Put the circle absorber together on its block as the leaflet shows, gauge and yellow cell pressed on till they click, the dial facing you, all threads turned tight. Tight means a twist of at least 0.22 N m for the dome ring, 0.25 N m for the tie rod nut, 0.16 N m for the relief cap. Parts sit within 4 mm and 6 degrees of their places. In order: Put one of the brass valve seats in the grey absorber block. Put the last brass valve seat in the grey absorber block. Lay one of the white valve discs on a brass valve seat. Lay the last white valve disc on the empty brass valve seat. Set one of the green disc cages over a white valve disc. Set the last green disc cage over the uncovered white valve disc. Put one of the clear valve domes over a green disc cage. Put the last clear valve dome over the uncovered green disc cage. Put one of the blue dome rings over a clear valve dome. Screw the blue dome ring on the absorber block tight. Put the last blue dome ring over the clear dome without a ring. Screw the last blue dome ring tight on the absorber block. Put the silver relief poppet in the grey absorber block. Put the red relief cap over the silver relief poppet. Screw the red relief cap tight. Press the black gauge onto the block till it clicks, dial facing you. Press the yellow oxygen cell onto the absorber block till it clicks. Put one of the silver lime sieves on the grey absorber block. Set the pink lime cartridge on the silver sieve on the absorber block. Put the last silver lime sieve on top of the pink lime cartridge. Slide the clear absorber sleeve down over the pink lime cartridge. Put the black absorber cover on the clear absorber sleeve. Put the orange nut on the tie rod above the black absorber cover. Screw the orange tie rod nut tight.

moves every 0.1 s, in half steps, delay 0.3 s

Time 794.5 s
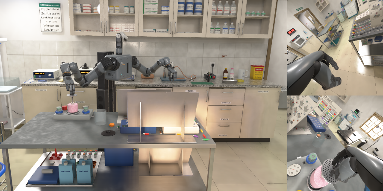C514 R355615716501600500547500412013t516535623i525566625m506562624r486542556e357610812 L575610867501600501427500569012t517473623i525434625m506456575r487460567e510604948

hold
hold
R500520500e510512502
R500542500e517520506
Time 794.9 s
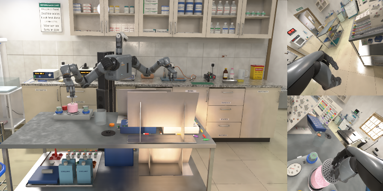C514 R355617716501600499547499412013t516535623i525566625m506562624r486542556e358611813 L575610867501600501427500569012t517473623i525434625m506456575r487460567e510604948

R500548500e518518510
R500542500
R500532500
R500522500
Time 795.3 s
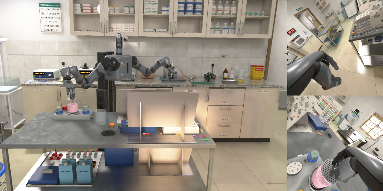C514 R355624716501600500547499412013t516535623i525566625m506562624r486542556e361614814 L575610867501600501427500569012t517473623i525434625m506456575r487460567e510604948

R500510500
hold
hold
R500502500
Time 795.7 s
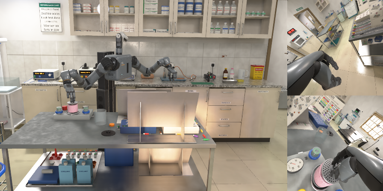C514 R355629716501600499547499412013t516535623i525565625m506562624r486542556e363616815 L575610867501600501427500569012t517473623i525434625m506456575r487460567e510604948

hold
R500504500
hold
hold
